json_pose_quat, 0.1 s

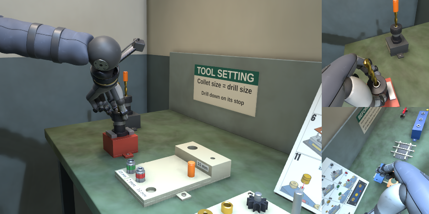R 470 -227 1219, 65 38 -66, 18 -92 -35, 96, tips 15 -12 123, 21 106 124, 4 106 125, -13 107 122, -28 104 102. L 487 524 969, 41 3 -91, 9 -100 0, 36, tips 15 -20 125, 24 -71 125, 6 -72 126, -10 -40 66, -21 -39 60. Camera 172 -138 1169, 55 80 -24, 82 -57 1
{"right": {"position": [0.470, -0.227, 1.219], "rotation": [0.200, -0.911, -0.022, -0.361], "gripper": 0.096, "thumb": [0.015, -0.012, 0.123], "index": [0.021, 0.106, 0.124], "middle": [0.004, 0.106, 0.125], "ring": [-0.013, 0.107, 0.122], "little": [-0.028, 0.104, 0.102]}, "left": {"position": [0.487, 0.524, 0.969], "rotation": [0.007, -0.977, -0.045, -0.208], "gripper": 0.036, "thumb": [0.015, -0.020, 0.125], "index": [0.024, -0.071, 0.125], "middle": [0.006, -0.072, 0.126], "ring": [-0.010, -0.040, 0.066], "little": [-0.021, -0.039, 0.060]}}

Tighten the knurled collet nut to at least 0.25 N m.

{"left": {"position": [0.487, 0.525, 0.968], "gripper": 0.021, "thumb": [0.016, -0.037, 0.121], "index": [0.022, -0.066, 0.125], "middle": [0.006, -0.067, 0.123], "ring": [-0.010, -0.040, 0.063], "little": [-0.021, -0.039, 0.058]}}
